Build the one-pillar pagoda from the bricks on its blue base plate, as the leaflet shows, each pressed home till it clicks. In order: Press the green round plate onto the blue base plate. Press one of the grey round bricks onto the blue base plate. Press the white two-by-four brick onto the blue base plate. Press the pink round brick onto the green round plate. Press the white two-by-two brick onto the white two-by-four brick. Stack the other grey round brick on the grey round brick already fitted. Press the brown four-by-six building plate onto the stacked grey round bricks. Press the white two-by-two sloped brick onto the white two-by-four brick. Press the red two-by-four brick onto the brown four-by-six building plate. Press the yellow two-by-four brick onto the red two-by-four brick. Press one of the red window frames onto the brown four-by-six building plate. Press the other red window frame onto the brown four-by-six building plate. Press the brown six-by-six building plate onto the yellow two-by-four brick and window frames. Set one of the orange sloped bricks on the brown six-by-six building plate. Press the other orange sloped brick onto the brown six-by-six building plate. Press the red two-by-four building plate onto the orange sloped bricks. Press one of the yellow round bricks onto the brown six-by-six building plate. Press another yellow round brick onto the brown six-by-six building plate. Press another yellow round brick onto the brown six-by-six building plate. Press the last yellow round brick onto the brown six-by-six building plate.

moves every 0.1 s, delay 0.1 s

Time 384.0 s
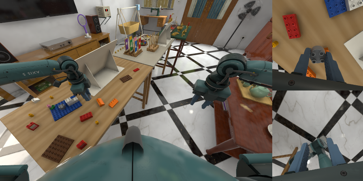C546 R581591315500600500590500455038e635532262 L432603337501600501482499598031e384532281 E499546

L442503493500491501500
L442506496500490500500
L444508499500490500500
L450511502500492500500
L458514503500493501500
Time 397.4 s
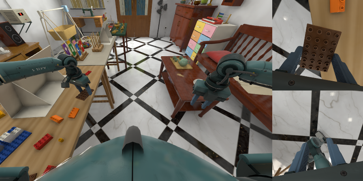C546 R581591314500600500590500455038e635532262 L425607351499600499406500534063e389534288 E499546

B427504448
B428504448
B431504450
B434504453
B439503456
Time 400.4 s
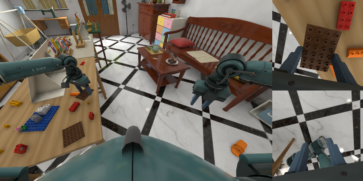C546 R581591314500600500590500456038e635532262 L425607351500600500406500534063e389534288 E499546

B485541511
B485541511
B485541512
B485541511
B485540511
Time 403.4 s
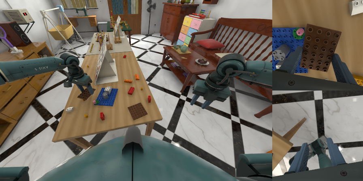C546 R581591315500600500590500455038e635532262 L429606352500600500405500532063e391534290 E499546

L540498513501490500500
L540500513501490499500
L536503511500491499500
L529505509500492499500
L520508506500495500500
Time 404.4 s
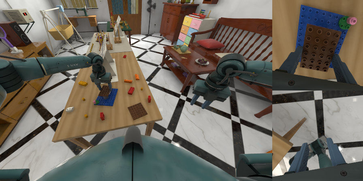C546 R581591315500600500590500456038e635532262 L454609360500600500401500510063e408537303 E499546

L498503501500499500500
L496507503
L496508502
L499506500
L500503498
L501503498
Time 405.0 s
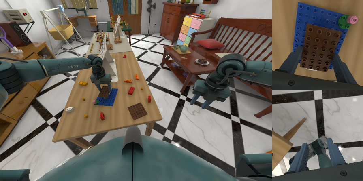C546 R581591315500600500590500456038e635532262 L453612360500600500400500509063e408538303 E499546

L500505499
L500508500
L500511500499500500500
L500514500
L500515500
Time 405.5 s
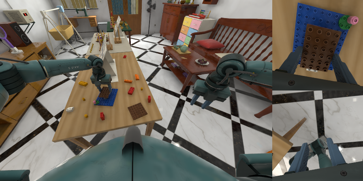C546 R581591315500600500590500455038e635532263 L453613361500600500400500509063e409539304 E499546

L500513500
L500507500
L500504500
L500500500
L500498500
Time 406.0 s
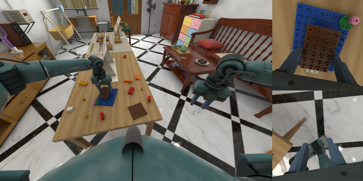C546 R581591315500600500590500456038e635532263 L453613360500600500400500509063e409539303 E499546

L500497500
hold
hold
hold
L500501500
L500502500500500500510
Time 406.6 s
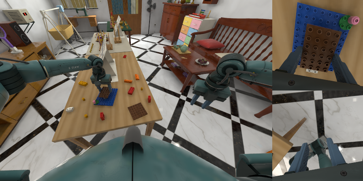C546 R581591315500600500590500456038e635532262 L453613360500600500400500509063e409539303 E499546

L500502500500500500508
hold
L500501500
L500499500500501500500
L499492500500503500500e499492500
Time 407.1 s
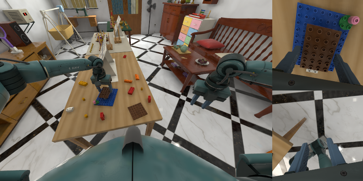C546 R581591315500600500590500456038e635532262 L453613360500600500400500509071e409539303 E499546

L498484499500507500483
L495484497500512500500
L491490494500517501500
L488495493500520501500
L488496493500520500500
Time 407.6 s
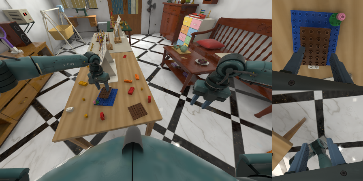C546 R581591315500600500590500456038e635532262 L450608359499600500404499529054e406535302 E499546

L488497493500520500500
L488498493500520500500
L489498492500520500500
L488498492500519500500
L488499493500520500500
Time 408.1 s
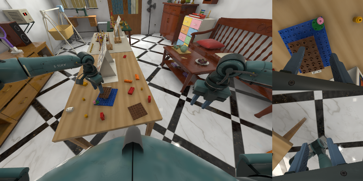C546 R581591315500600500590500456038e635532262 L444606355500600500421499561054e400535298 E499546

L488499493500520500500
L488500493500520500500
L488500492500520501500
L488500492500520501500
L488500493500519500500
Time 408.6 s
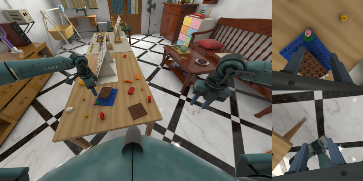C546 R581591315500600500590500456038e635532262 L438606351499600501448499585054e395535293 E499546

L488500493500519500500
L488500492500520500500
L488500492500520500500
L487501493500520500500e493497492
L488501493499520501500
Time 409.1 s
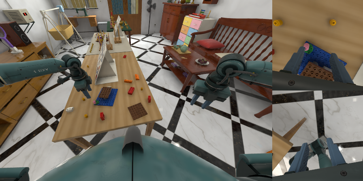C546 R581591315500600500590500456038e635532262 L431606347500600501485499599054e389535287 E499546

L488501493500520501500
L488501492500520500500
L488501492500519500500
L488501492500519500500
L488502493500520500500
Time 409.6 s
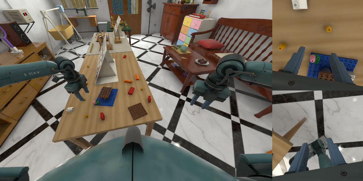C546 R581592315500600500590500455038e635532262 L425607343500600501517499599054e385535283 E499546

L488502493499520500500
L488502492499520501500
L488501492500520501500
L488502492500520500500
L488502493500520500500
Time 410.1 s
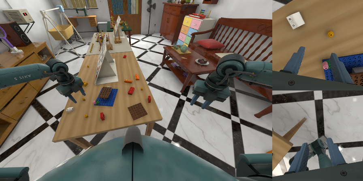C546 R581592315500600500590500456038e635532262 L419608339499600500551500586054e382536278 E499546

L488502493500520500500
L488502493500520500500
L488502493500520500500
L488503493500519500500
L488503493500520501500
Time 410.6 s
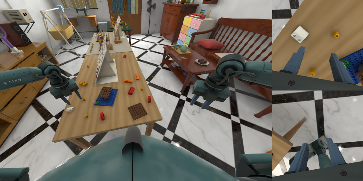C546 R581592315500600500590500456038e635532262 L413609336500600500578500563054e378536272 E499546

L488504493500520501500
L489504492499520500500
L489504492499520500500
L489505493500519500500
L489508494500515500500
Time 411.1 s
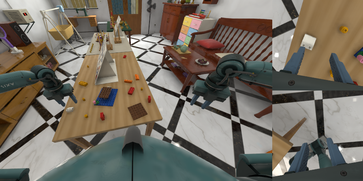C546 R581592315500600500590500456038e635532262 L406611332500600500596500528054e376538266 E499546

L490510494500511500500
L494507496
L497503498
hold
hold
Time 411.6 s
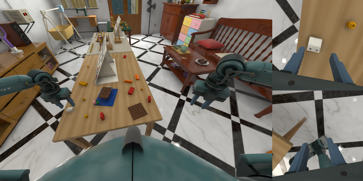C546 R581592315500600500590500455038e635532262 L403614330500600500598500518054e375538264 E499546

L496507501500501500500e500498503
L493514502500502501500
L494518502
L497519500500501500500
L499516500
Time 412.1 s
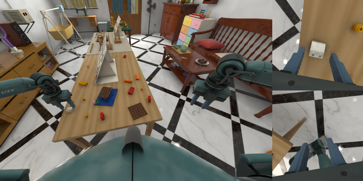C546 R581591314500600500590500456038e635532262 L401619331499600500599501517054e375538265 E499546

L500511500
L501506500
hold
hold
L500499500500500500460
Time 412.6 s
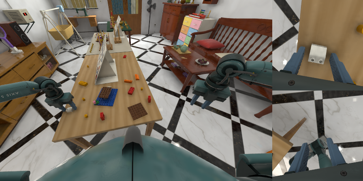C546 R581591315500600500590500456038e635532262 L401624330500600500599500516054e376540266 E499546

L500499500500500500460
L500500501500500500460
L500500501500500500461
L500500500
hold
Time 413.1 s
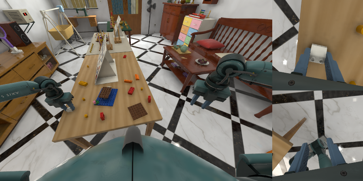C546 R581591315500600500590500456038e635532262 L401623331500600500599500516031e376540267 E499546

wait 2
L500489500
L500476500500499500500
L500467500500498500500
L500466500500498500500
L500471500
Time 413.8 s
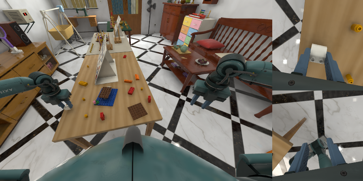C546 R581591315500600500590500456038e635532263 L401615331500600500598500517031e375538264 E499546

L500479500
L500489500
hold
hold
hold
